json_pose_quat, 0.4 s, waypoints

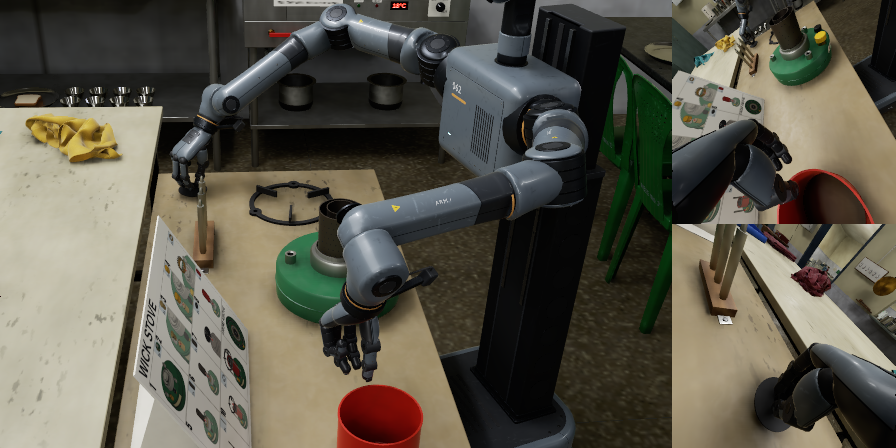R 631 -454 28, -1 1 -100, 94 34 -1, 7, tips 17 33 123, 24 57 124, 6 56 124, -13 42 57. L 596 481 167, -4 28 -96, -18 94 28, 24, tips 17 -26 124, 25 -67 125, 6 -67 124, -13 -40 67. Camera 1021 1336 976, -35 -79 -51, -92 38 4
{"right": {"position": [0.631, -0.454, 0.028], "rotation": [0.006, -0.572, -0.820, 0.001], "gripper": 0.007, "thumb": [0.017, 0.033, 0.123], "index": [0.024, 0.057, 0.124], "middle": [0.006, 0.056, 0.124], "ring": [-0.013, 0.042, 0.057]}, "left": {"position": [0.596, 0.481, 0.167], "rotation": [0.009, 0.091, -0.986, -0.142], "gripper": 0.024, "thumb": [0.017, -0.026, 0.124], "index": [0.025, -0.067, 0.125], "middle": [0.006, -0.067, 0.124], "ring": [-0.013, -0.040, 0.067]}}

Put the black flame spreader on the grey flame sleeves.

{"right": {"position": [0.631, -0.454, 0.029], "gripper": 0.000, "thumb": [0.018, 0.045, 0.120], "index": [0.023, 0.050, 0.122], "middle": [0.006, 0.051, 0.122], "ring": [-0.013, 0.041, 0.057]}, "left": {"position": [0.596, 0.482, 0.160], "rotation": [0.008, 0.091, -0.985, -0.145], "index": [0.025, -0.066, 0.124], "middle": [0.006, -0.067, 0.125], "ring": [-0.013, -0.040, 0.066]}}
